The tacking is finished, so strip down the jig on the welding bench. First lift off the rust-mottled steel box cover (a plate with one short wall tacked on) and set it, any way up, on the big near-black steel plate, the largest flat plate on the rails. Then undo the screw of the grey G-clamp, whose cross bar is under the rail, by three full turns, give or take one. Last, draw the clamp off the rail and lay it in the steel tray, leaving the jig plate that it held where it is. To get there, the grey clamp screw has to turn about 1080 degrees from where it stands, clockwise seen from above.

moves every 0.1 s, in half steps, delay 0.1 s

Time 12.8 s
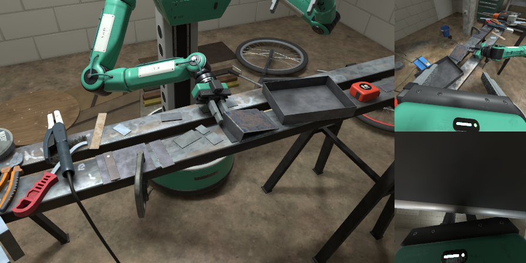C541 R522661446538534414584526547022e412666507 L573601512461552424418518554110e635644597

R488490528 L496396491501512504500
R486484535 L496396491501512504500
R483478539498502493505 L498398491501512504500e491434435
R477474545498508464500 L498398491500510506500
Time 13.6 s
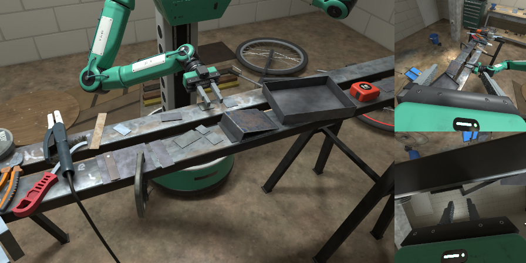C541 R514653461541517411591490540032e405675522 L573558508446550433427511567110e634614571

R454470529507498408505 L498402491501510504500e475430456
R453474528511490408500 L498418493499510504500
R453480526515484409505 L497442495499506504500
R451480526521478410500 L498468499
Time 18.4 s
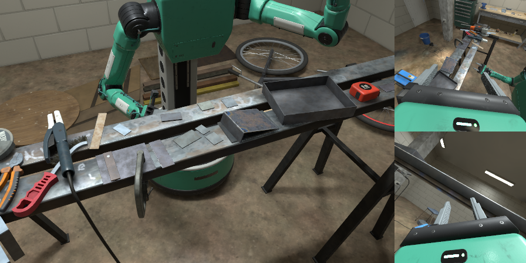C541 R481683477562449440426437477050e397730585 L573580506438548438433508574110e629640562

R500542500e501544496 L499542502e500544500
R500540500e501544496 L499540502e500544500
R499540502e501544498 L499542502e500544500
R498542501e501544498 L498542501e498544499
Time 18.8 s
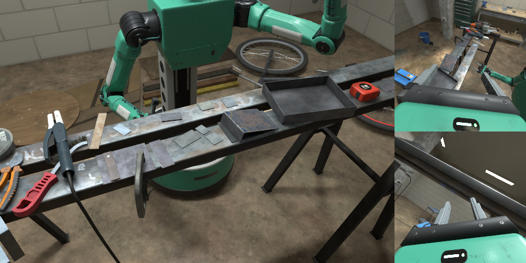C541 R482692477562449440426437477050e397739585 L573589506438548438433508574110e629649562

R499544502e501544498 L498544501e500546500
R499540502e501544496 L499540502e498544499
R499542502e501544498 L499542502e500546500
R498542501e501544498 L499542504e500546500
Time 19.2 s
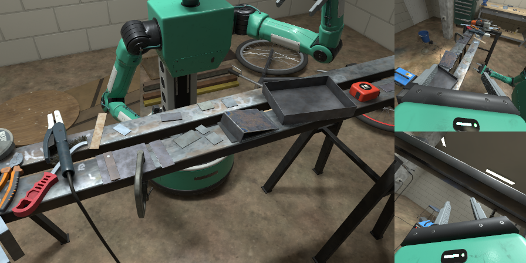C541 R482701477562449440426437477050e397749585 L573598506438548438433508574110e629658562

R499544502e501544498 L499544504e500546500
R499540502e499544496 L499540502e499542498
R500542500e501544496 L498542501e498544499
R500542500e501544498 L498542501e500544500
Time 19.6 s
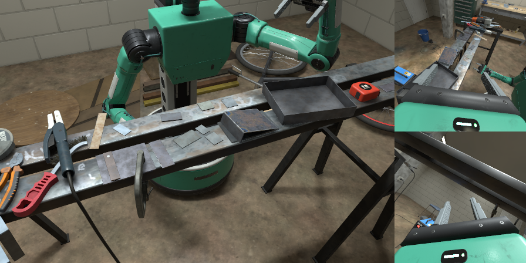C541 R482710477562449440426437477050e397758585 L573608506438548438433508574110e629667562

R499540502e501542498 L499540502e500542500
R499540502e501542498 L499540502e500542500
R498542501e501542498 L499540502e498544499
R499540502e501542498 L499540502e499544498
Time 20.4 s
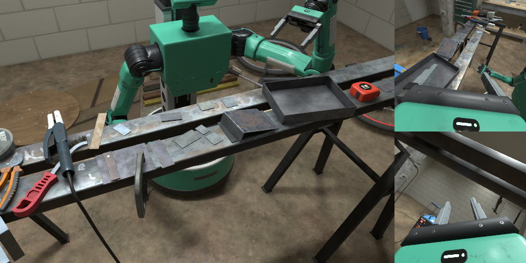C541 R482728477562449440426437477050e397776585 L573626506438548438433508574110e629685562

R499532502e497542495 L498534501e499536498
R498526501e498540493 L499526502e497530497
R498522501e499530496 L499520502e497524497
R500514500e501518498 L499514504e498516499
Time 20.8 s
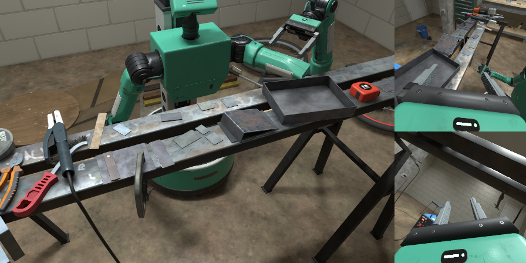C541 R481735477562449440426437477050e397785584 L573633506438548438433508574110e629693561

R500508500e502506499 L499506504
hold
hold
R499500502
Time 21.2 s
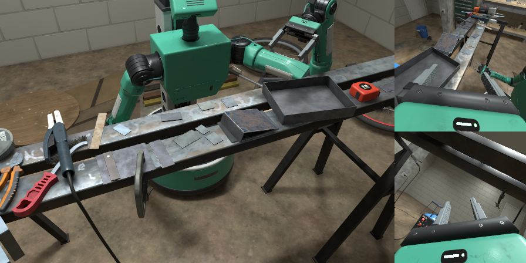C541 R481736477562449440426437477050e397787584 L573634506438548438433508574110e629695561

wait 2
R498496493502486484500
R495494480508472465500
R488490453513456447500
R483484429515446438500
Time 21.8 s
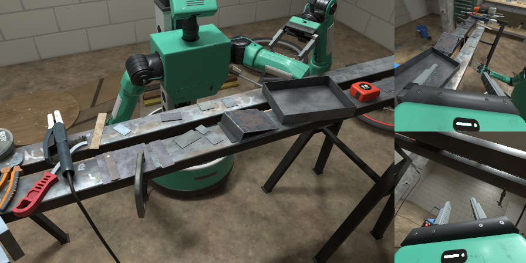C541 R481736475561443445422447468050e397787581 L573634506438548438433508574110e629695561

R476478408515438433500
R473476397514432435500
R471474390513430439500
R469474387510428443500
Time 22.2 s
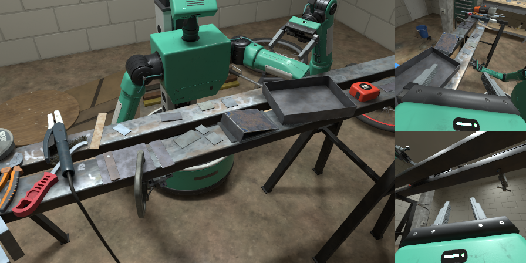C541 R477732457550422462430489430050e401787556 L573634506438548438433508574110e629695561

R469472387506426448500
R467472389505424452500
R469470389503420453500
R470466392500416454500
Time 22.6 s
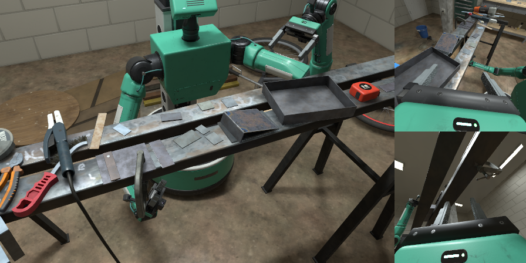C541 R471727433531407480478513403050e409778525 L573634506438548438433508574110e629695561

R476458402497414458500
R480454417494416463500
R490456445492430471500
R499464473491448479500
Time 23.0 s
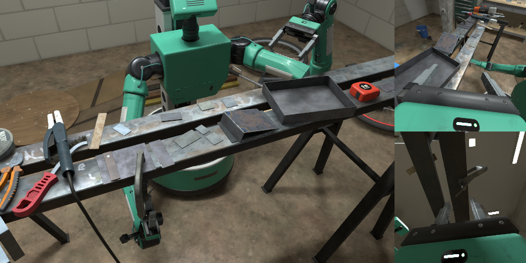C541 R465719411509401495542508409050e427762500 L573634506438548438433508574110e629695561

R503480490495472488500
hold
R499500502500498500500
hold
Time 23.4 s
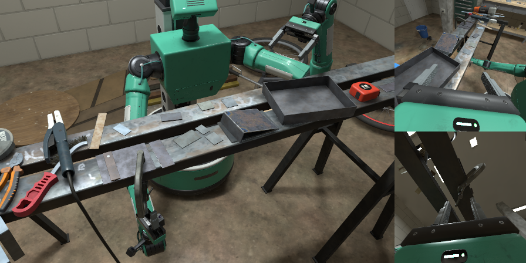C541 R465715407500400500562500422050e435755494 L573634506438548438433508574110e629695561

hold
R499482502500468500500
R500466500500434500497
R500458500500426500500
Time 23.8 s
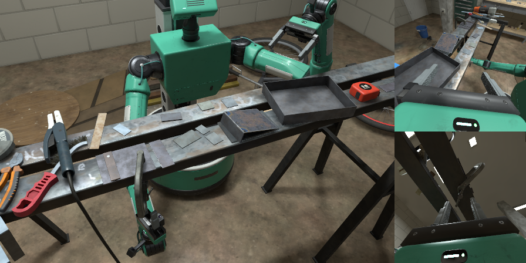C541 R465714407500400500569500428050e434755494 L573634506438548438433508574110e629695562

R499460502500436500485
R498458501500460500500
R499458502500482500468
R499470502
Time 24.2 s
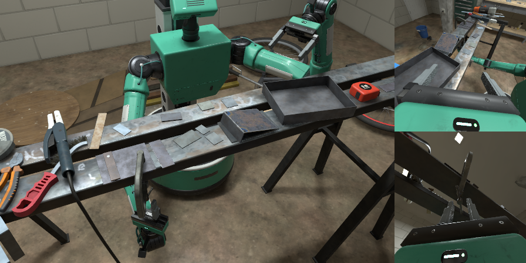C541 R465705407500400500594500465032e430753493 L573634506438548438433508574110e629695561

hold
hold
R501488502498504499500
R501496502498524499500
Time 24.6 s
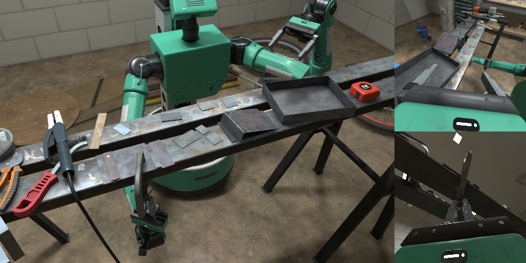C541 R465703407500400500595500467014e429753493 L573634506438548438433508574110e629695561

R501504502500550500500
R501506502500580500500
R501506502501604498500
R501506502501616498500
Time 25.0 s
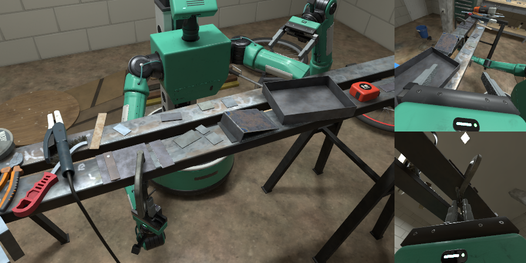C541 R465703407500400500578500438014e431754493 L573634506438548438433508574110e629695561

R499506502502618499500
R499508502502618499500
R500508500501616498500
R500508500500618500500
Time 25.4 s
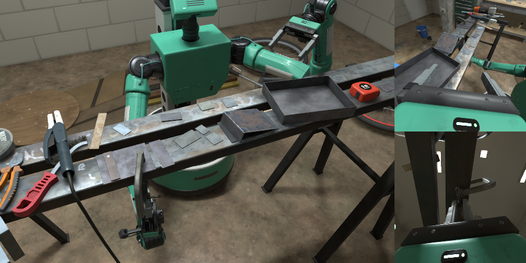C541 R465703407500400500506500400014e435756495 L573634506438548438433508574110e629695562

R500508500502618499500
R499508502502618499500
R501510502502618499500
R500510500502618499500
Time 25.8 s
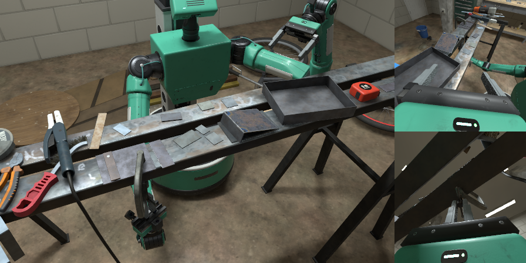C541 R465703407500400501429500430014e440758496 L573634506438548438433508574110e629695561

R500510500502618499500
R500510500502618499500
R500510500502616499500
R500510500502616499500
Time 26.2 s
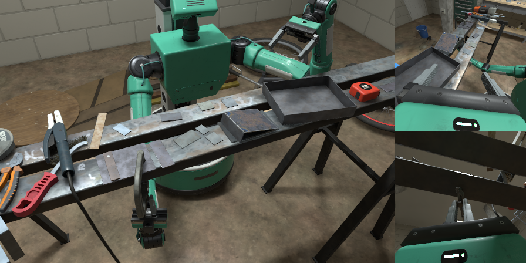C541 R465703407500400500400500508014e445759498 L573634506438548438433508574110e629695561

R500512500502618499500
R500512500501618498500
R500512500501618498500
R500512500502618499500
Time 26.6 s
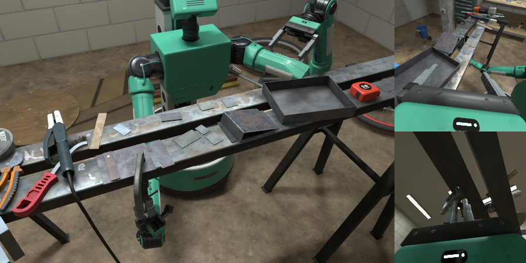C541 R465703407500400501440501580014e451759499 L573634506438548438433508574110e629695561

R502512501502618499500
R502512501502618499500
R502512501501618498500
R500514500500616500500
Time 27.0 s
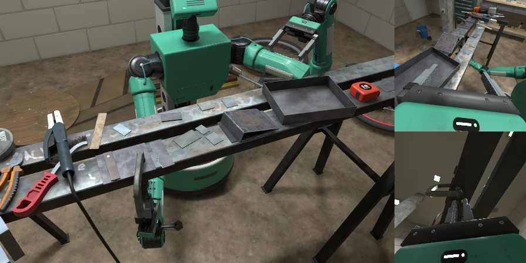C541 R465704407499400500522500598014e456759500 L573634506438548438433508574110e629695561

R500514500502618501500
R502514501502618499500
R502514501502610499521
R502514501502570501500
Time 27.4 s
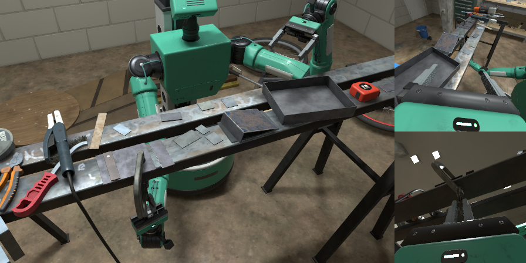C541 R465704407500400501588500548014e461757500 L573634506438548438433508574110e629695561

R499508502500526500500
hold
R498498506500496500515
R497508520500478500500
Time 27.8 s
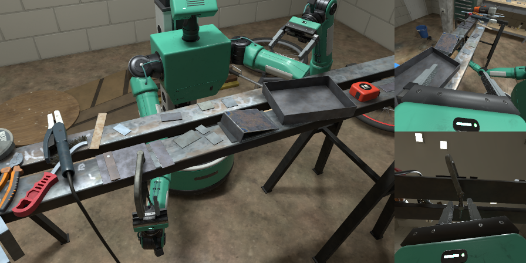C541 R465706407500400500598500519035e463757500 L573634506438548438433508574110e629695561

R497518534500452500500
R498526529500420500500
R498526514498396499500
R499518504498384499500
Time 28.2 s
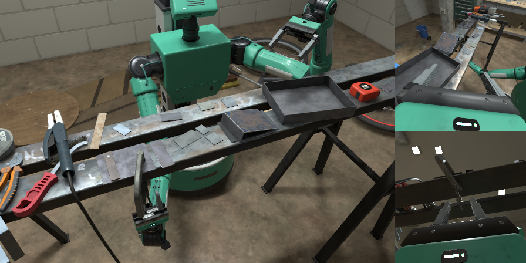C541 R465709412500400500586500550050e462763505 L573634506438548438433508574110e629695561

R499506502500382500500
R498498501500382500500
R498498501498382499500
R499498502500382500500
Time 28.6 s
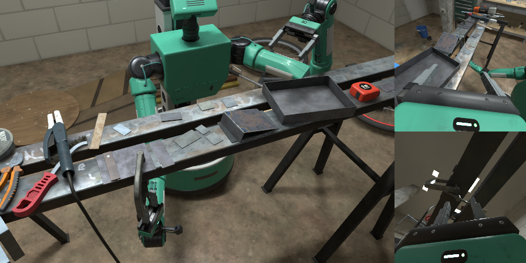C541 R465711412499400500518500598050e456765505 L573634506438548438433508574110e629695561

R499498502502382501500
R499498502502382501500
R498496499502382499500
R498498499505382497500
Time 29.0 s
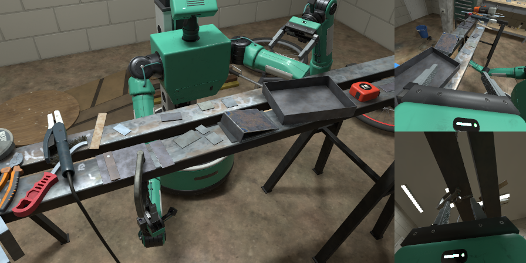C541 R465712412500400499446499584050e449766505 L573634506438548438433508574110e629695561

R498498499505382497500e459504499
R500498500503382497500
R499496502504382495500
R499498502504382493500
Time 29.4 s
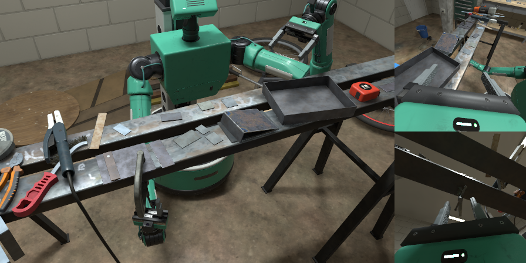C541 R465712412500400495400500502050e441767504 L573634506438548438433508574110e629695561

R500498500504382493500
R500496500504382493500
R498496499505382491500
R500498500505382489500
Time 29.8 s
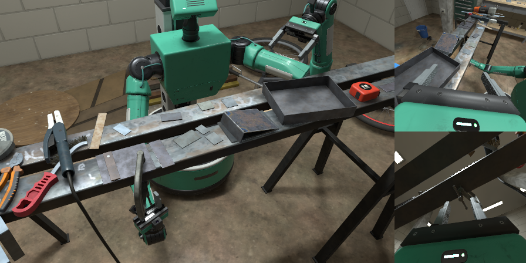C541 R465712412500400491434506425050e434767504 L573634506438548438433508574110e629695561

R500498500503382488500
R500498500503382488500
R498496501504384487500
R498496501504384485500
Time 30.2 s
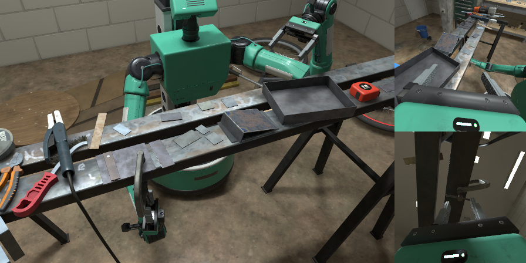C541 R465712411500401488515512402050e427765503 L573634506438548438433508574110e629695561

R500498500504384485500
R500498500504382485500
R500496500505382483500e472480490
R499496502503384480500
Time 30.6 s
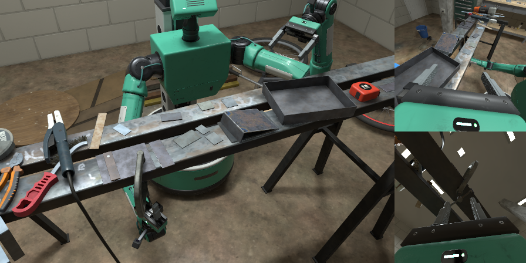C541 R465712411501401484585509448050e420763502 L573634506438548438433508574110e629695561

R499496502501392482500
R499498502501430488500
R499498502
hold
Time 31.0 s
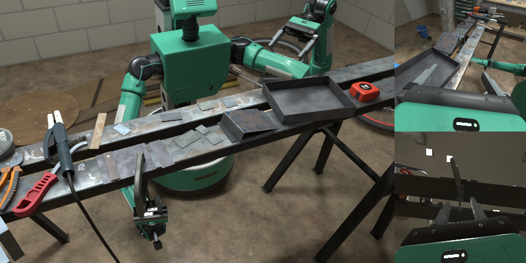C541 R465712411501402482599498517050e416759500 L573634506438548438433508574110e629695562

hold
R499496502498538506500
R499494502497576510500
R499494502499594512500
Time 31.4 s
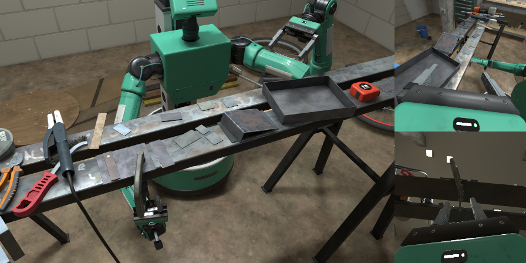C541 R465712411501402482600499509050e417760501 L573634506438548438433508574110e629695561

R499494502499594512500
R499494502499594512500
R498492501499594510500
R499494502499594510500e523506500
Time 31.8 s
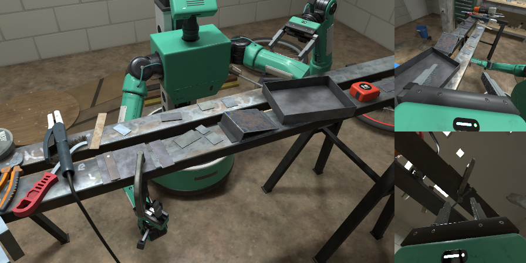C541 R465711411498401484582507444050e422763502 L573634506438548438433508574110e629695561

R499494502499594512500
R499492502499594512500
R499492502501594513500
R499494502501594513500
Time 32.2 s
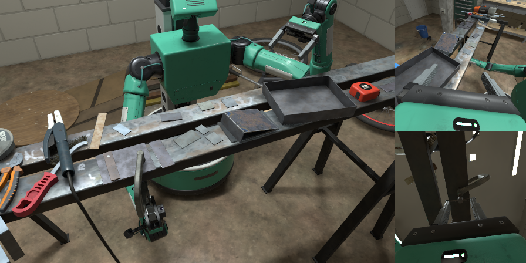C541 R465710411497401487527511404050e426764502 L573634506438548438433508574110e629695561

R501494504499594512500
R499492504499594512500
R501492502499592510500
R499492502499588510500
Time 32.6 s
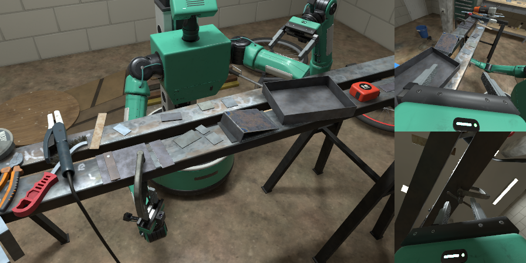C541 R465708411498401490459510410050e431766504 L573634506438548438433508574110e629695561

R502488501499580510482
R500472500500554508500
R500462500499526504462
R498470499
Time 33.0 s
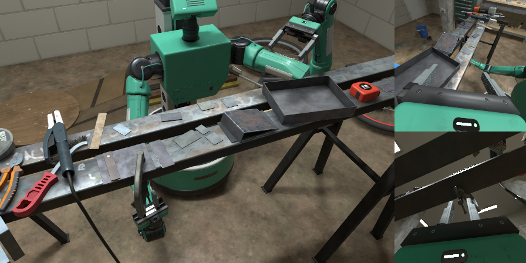C541 R465706411500400491417505445032e435767504 L573634506438548438433508574110e629695561

hold
hold
R499486502500504500500
R499488504499522502500
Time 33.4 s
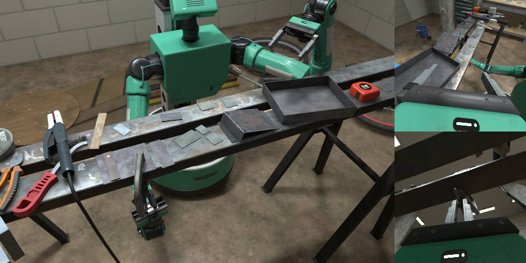C541 R465704411501400491415504448014e435767504 L573634506438548438433508574110e629695561

R499490504499546504500
R501490504500576506500
R501492504502600509500
R501492504501610511500
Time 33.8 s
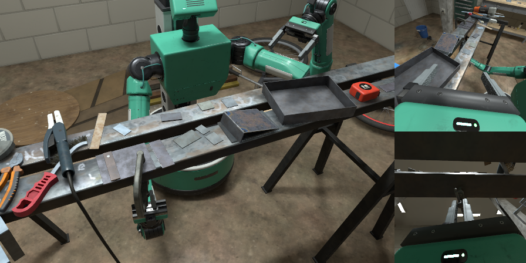C541 R465704411501401490401501487014e438768505 L573634506438548438433508574110e629695561

R499492504501612511500
R499492504501612511500
R499494504503612511500
R501494504503610513500
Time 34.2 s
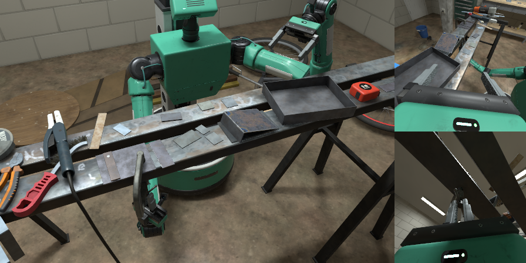C541 R465703411501401488424492564014e446770508 L573634506438548438433508574110e629695561

R500494506503610513500
R500494506500612515500
R500496506500612515500
R500496506502612515500
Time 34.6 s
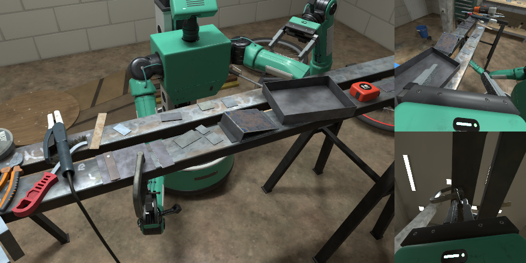C541 R465703412501401486496486599014e455771511 L573634506438548438433508574110e629695561

R500496506502610515500
R500496506501610517500e536494506
R500496508501610519500
R500496508501610519500
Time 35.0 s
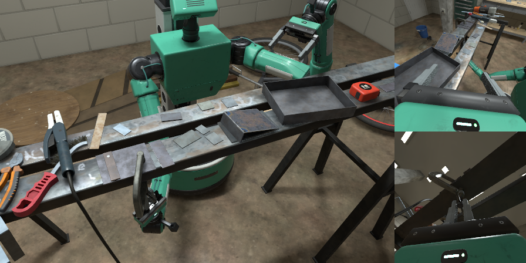C541 R465703412501401484562488577014e464770513 L573634506438548438433508574110e629695561

R502498509500604516521
R502498509499566512500
R501498504499524504500
hold
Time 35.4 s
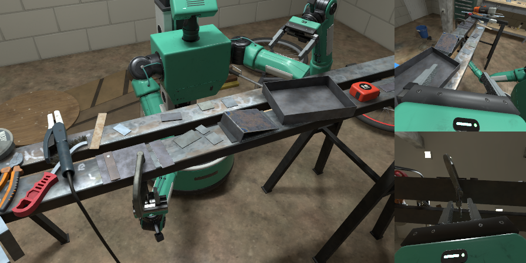C541 R465703413501402482598498518035e471768514 L573634506438548438433508574110e629695561

R500502500499496498515
R499518504499476496500
R498534506500452492500
R498540508501422488500
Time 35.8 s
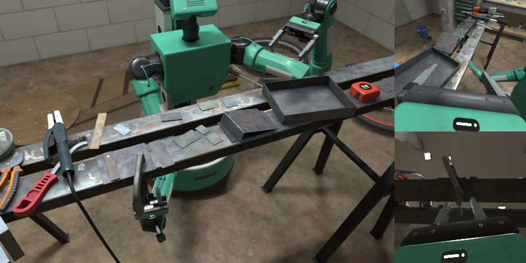C541 R465706413501402483595496530050e471768514 L573634506438548438433508574110e629695561

R498532506501398482500
R499518504502386480500
R499504502500384479500
R499498502500384479500
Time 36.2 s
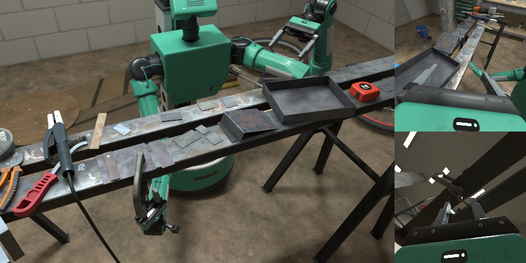C541 R465712414501402482549485586050e463773516 L573634506438548438433508574110e629695561

R498498501500384479500
R498498501502384480500
R499498502502384480500
R499496502502384480500
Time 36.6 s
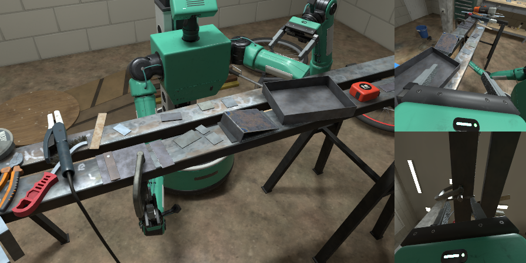C541 R465712414501402482465483592050e454775515 L573634506438548438433508574110e629695561

R498496501502382480500
R498498501502384480500
R500498500502384480500
R500496500500384479500
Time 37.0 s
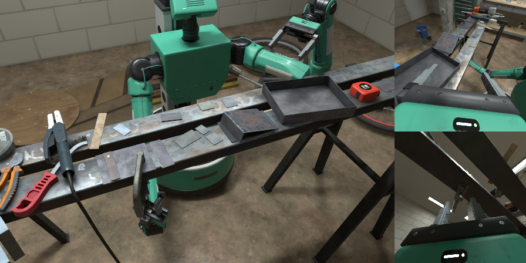C541 R465712414501402481406493533050e444775514 L573634506438548438433508574110e629695561

R499496502500384479500
R499496502502384480500
R499498502502384478500
R499498502502384478500e454484485
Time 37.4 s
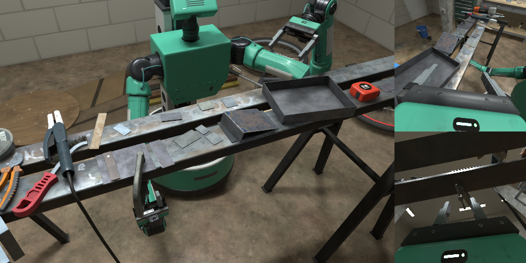C541 R465711414501402481413509451050e434774512 L573634506438548438433508574110e629695561

R499498502502384478500
R498496499502384478500
R500496500500384477500
R499496502500386477500
